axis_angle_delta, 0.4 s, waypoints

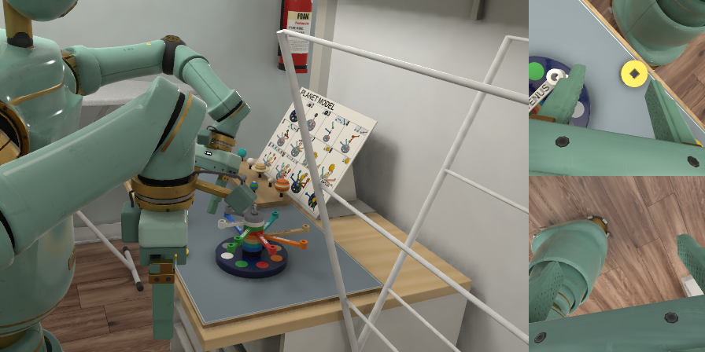R 338 -367 245, 0 0 -100, 0 -100 0, 110. L 395 124 138, -29 -34 -89, -75 66 0, 59. Base. Camera 353 -890 601, 16 92 -36, 99 -15 7

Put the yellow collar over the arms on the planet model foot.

right position: 0.0 0.0 0.0; rotation: -1.00 -0.07 -0.02 0.1
left position: -4.7 0.7 -5.6; rotation: -0.18 0.18 0.97 14.4; gripper: 6.2
base: 0.0 0.0 0.0
